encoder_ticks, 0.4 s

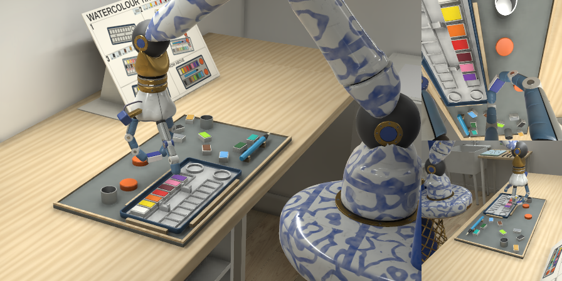R joints -16 29 -14 101 8 51 36, 522 41 67, 0 0 -100, 79 -61 0, 92, tips 0 -112 126, 22 11 146, -22 12 146. Torso joints 527. Base. Camera -178 1164 716, 41 -81 -42, -89 -45 0
1871,2376,1894,3201,2142,2626,2458,92,0,-112,126,22,11,146,-22,12,146,527,0,0,2048

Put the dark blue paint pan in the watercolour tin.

1798,2330,1801,3296,2181,2595,2793,77,0,-112,126,14,10,144,-15,12,143,527,0,0,2048
